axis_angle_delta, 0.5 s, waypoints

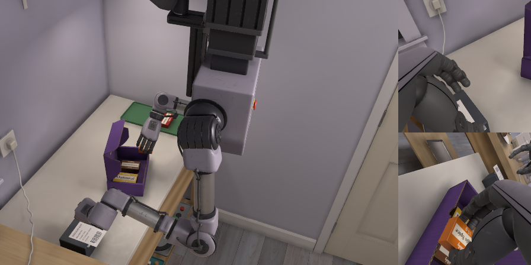R 333 -232 126, 31 4 -95, -14 99 0, 37, tips 14 20 124, 23 72 126, 5 72 125, -13 68 122, -32 66 109. L 388 204 167, -3 -39 -92, -93 35 -12, 56, tips 15 -11 125, 24 -82 126, 5 -82 125, -14 -83 122, -35 -82 110. Base. Camera -92 1099 1380, 12 -76 -64, -98 -21 7

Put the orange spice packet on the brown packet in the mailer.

right position: 0.0 1.5 0.0; rotation: -0.04 0.11 0.99 3.0; gripper: 2.2; thumb: 0.2 1.1 -0.2; index: 0.0 -0.6 -0.1; middle: 0.0 -0.4 -0.1; ring: 0.0 -0.1 0.0; little: 0.0 0.0 0.0
left position: 0.0 0.0 0.0; rotation: -0.79 0.61 -0.07 0.1; gripper: 5.6; thumb: 0.0 0.1 0.0; index: 0.0 0.0 0.0; middle: 0.0 0.0 0.0; ring: 0.0 0.0 0.0; little: 0.0 0.0 0.0
base: 0.0 0.0 0.0
